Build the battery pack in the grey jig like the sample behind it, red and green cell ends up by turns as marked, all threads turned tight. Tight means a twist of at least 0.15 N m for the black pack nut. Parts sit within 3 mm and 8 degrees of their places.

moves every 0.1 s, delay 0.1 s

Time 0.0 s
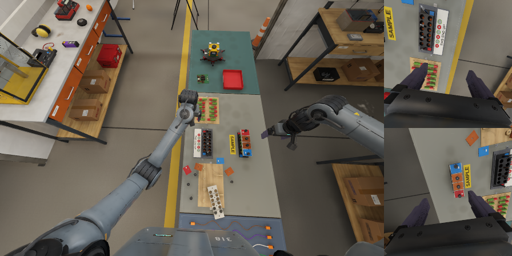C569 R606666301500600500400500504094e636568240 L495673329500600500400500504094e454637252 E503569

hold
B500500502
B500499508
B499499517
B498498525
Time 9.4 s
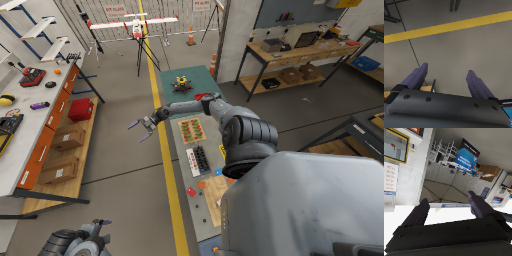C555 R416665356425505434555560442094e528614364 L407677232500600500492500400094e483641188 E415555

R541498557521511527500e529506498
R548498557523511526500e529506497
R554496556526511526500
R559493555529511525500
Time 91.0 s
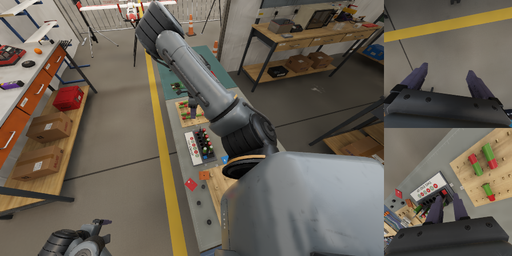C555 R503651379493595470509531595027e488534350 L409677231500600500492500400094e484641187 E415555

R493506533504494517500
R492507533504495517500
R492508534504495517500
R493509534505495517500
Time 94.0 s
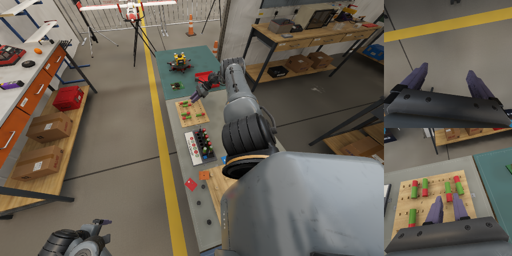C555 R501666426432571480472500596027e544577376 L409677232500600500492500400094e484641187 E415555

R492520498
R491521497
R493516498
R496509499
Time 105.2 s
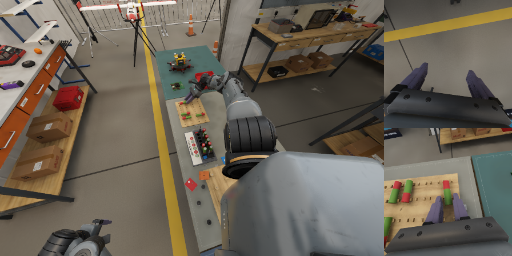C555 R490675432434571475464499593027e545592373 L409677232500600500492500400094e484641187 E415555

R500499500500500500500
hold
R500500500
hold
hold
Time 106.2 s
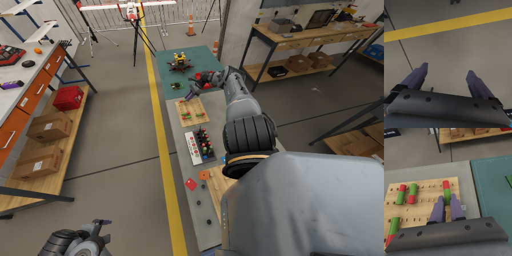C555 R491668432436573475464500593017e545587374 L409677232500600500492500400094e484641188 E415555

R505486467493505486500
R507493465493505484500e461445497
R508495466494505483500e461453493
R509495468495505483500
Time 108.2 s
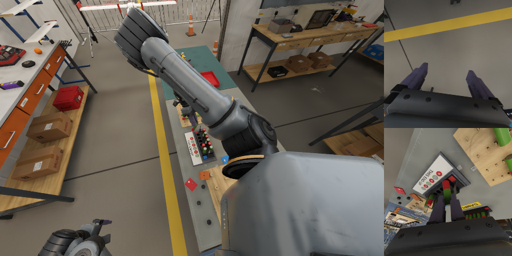C555 R508652358538586465539520590017e472534330 L409677232500600500492500400094e484641187 E415555

R507492469502505483500
R507493468502505483500
R509499469502504484500
R511506471502504486500
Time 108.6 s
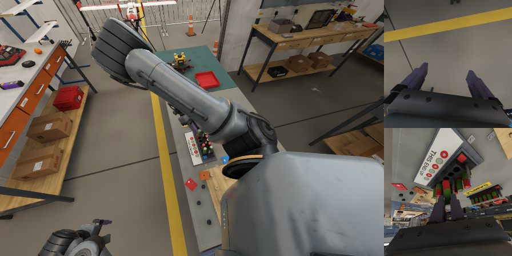C555 R512650344556575465548505588017e465535318 L409677232500600500492500400094e484641187 E415555

R511512480502503491500
R509515490
R505511496
R502505499
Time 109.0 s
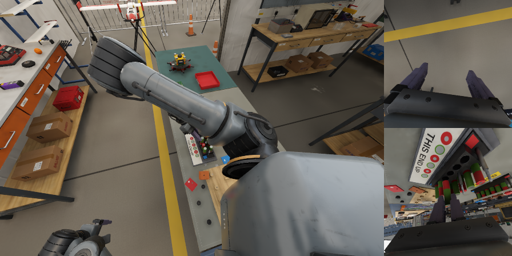C555 R516656338561571464551500586017e462541317 L409677232500600500492500400094e484641188 E415555

R500502500
hold
hold
R500500500
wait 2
R499502500499500499500
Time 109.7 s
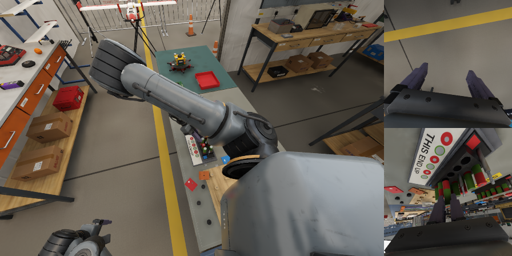C555 R516656338561571464551500586017e462541317 L409677232500600500492500400094e484641187 E415555

R499504500
R500507500500500499500
R501509500e500506505
R500512500e500508507
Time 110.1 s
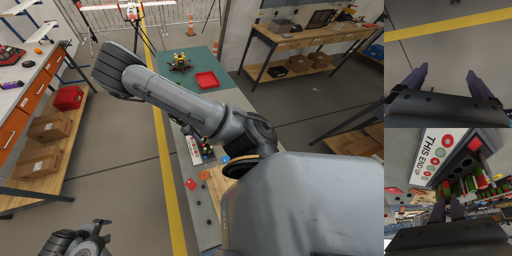C555 R516658338562570464551500586017e462544319 L409677232500600500492500400094e484641187 E415555

R500513500
R500508500
hold
hold
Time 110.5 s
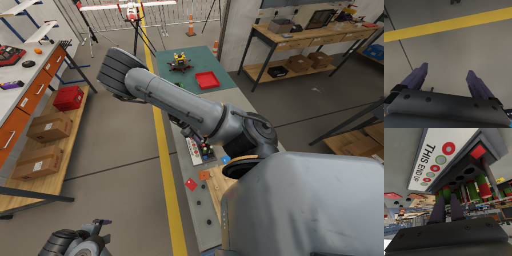C555 R516663338562570464551500586017e461547321 L409678232500600500492500400094e484641187 E415555

R500500500500500500510
R500500500500500500505
hold
hold
hold
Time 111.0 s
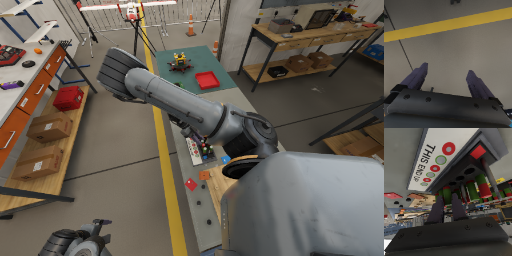C555 R516663338562570464551500586022e461547321 L409678232500600500492500400094e484641187 E415555

hold
R496494503
R490484507500500501500
R487478513499499505500
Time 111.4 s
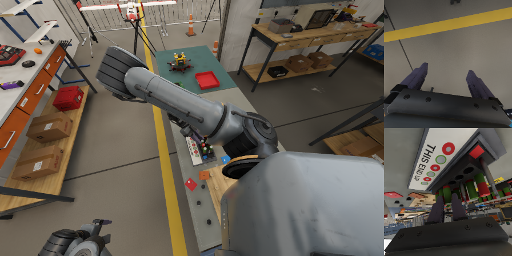C555 R514659340561570464551500586022e462544320 L409678232500600500492500400094e484641188 E415555

R488478521499497511500
R491482525499496515505
R494487524498496517500
R495492523498495518500
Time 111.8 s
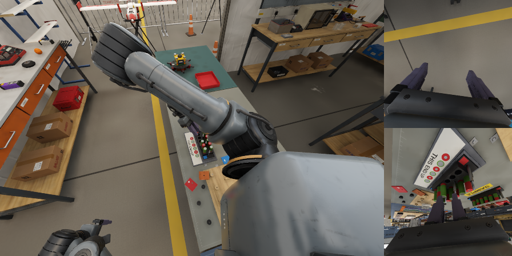C555 R509651349547581465545512589022e467534322 L409678232500600500492500400094e484641187 E415555

R496495523499495518500
R496497523499495517500e519488521
R496499523499495517500
R496501523500495518500
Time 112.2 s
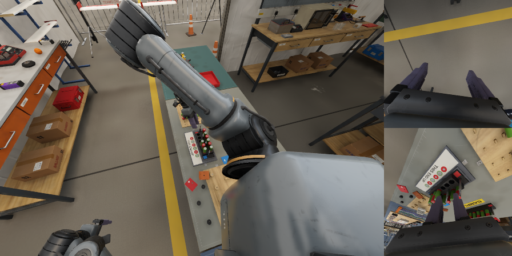C555 R508650360527590467532524591027e475529331 L409677232500600500492500400094e484641187 E415555

R495501523501495518500
R495502522501495517500
R495503523501494517500
R496503523502494518500
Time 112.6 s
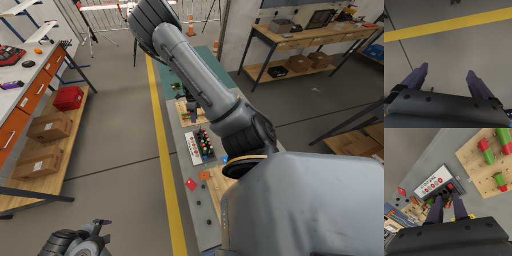C555 R505651370505595469517530594027e484528342 L409677232500600500492500400094e484641187 E415555

R496504523503495518500
R496505523503495517500
R495505523503494517500
R495506523504494517500
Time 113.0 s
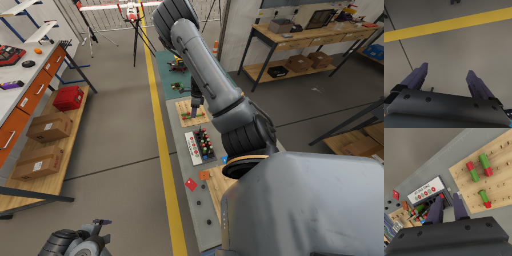C555 R503652380482594472501529596027e495530353 L409677232500600500492500400094e484641187 E415555

R496507523504495517500
R496509523504495517500
R496510523505495517500
R495511523506495517500
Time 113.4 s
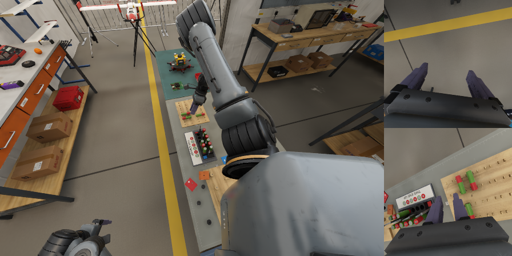C555 R501656390460588476486521597027e508537364 L409677232500600500492500400094e484641187 E415555

R496513523506495517500
R496514523506496517500
R496515523506496517500
R497514520505497514500
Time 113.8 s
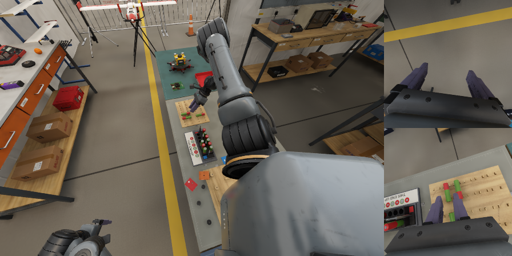C555 R499662401440577479475507597027e524550372 L409677232500600500492500400094e484641187 E415555

R498511514504498510500
R498506509503499507500
R499503504
R500501502501500501500
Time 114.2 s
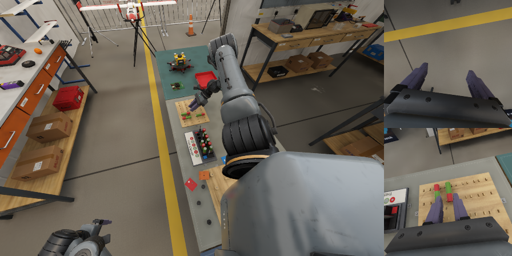C555 R499666405432571481473500596027e531558375 L409677232500600500492500400094e484641188 E415555

hold
R500500500
hold
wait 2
R496511499
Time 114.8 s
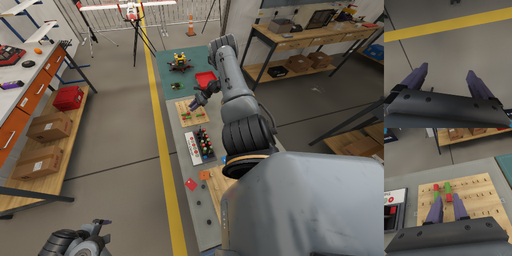C555 R499666405432571481473500596027e531558375 L409677232500600500492500400094e484641187 E415555

R492521498
R492521497
R493516497
R496509499
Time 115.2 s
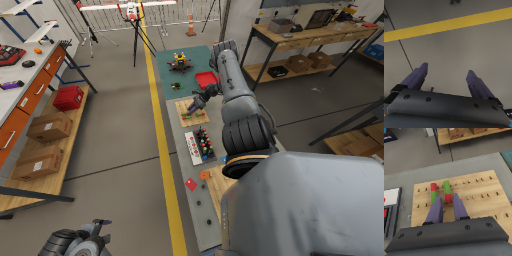C555 R495674404432571481473500596027e534563376 L409677232500600500492500400094e484641187 E415555

hold
R500500500500500500500
R499500500500500500473
hold
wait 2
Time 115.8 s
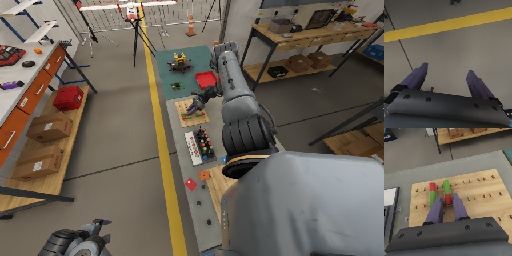C555 R495675404432571481473500596024e534564376 L409677232500600500492500400094e484641187 E415555

hold
hold
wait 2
R500487499
R500475498499500499500
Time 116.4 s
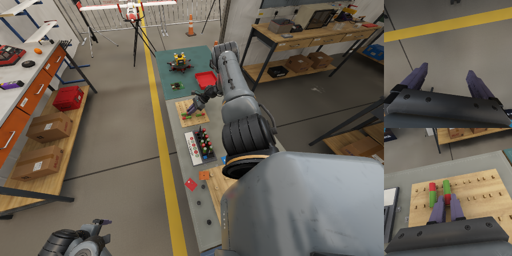C555 R495674404432571481473500596017e533562375 L409677232500600500492500400094e484641187 E415555

R502474491498501492500e477466493
R504478483497502486500
R505486479497503484500
R506494477497503483500
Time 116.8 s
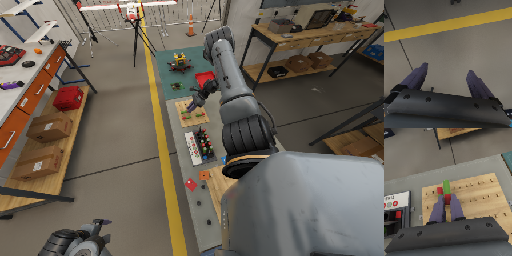C555 R496663399442579481476506597017e520546370 L409677232500600500492500400094e484641187 E415555

R506496476497503482500
R505496477497503482500
R505496478498503482500
R506495478498503482500
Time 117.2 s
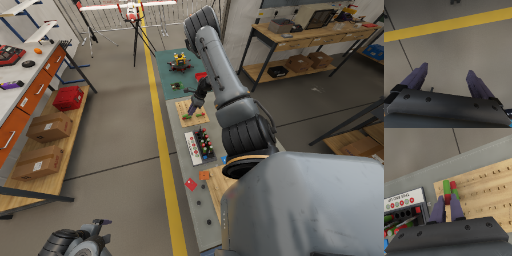C555 R499662389464591480484515597017e504536361 L409677232500600500492500400094e484641187 E415555

R506495477498504482500
R506495477499504482500e470486473
R506494477499504482500
R506493478499504482500
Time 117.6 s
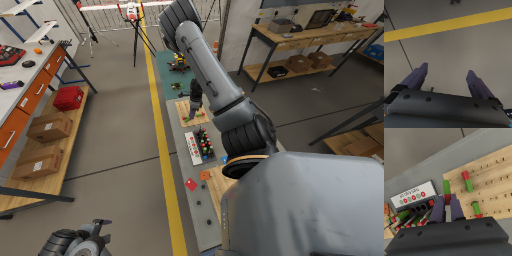C555 R501659379489597480494520598017e490530349 L409677232500600500492500400094e484641187 E415555

R506494478500504482500
R506494478500504483500
R506493478500504483500
R506493478501504482500
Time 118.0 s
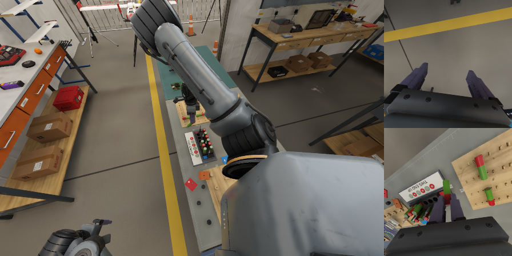C555 R504657369514597479506520598017e478529336 L409678232500600500492500400094e484641187 E415555

R506493477501504482500
R506492477501503482500
R506492478502503482500
R506492479502504482500e486504474
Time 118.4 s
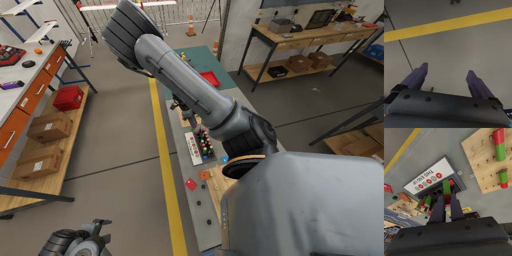C555 R507653359539590480516514598017e469530322 L409678232500600500492500400094e484641188 E415555

R505492478502504483500
R506493478503503483500
R508498478503502483500
R509504479502502485500e485520481
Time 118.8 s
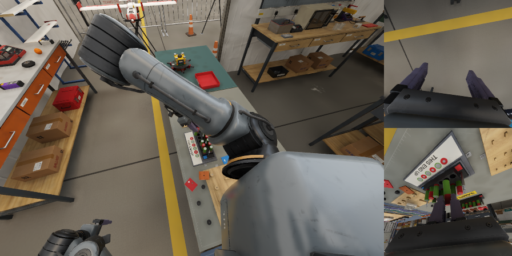C555 R510650349560578482524504597017e463534311 L409677232500600500492500400094e484641187 E415555

R510511487501502491500e486525488
R509515494e488526493
R506512498e492519496
R503506499500500500500e496510497
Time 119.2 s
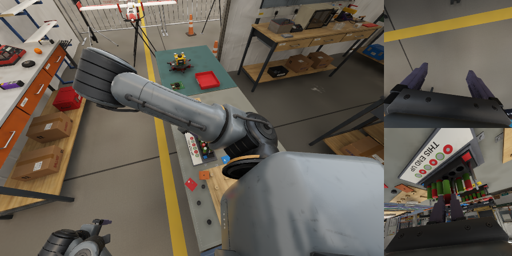C555 R514655344568571481526500597017e458544307 L409677232500600500492500400094e484641188 E415555

Re498504498
hold
hold
hold
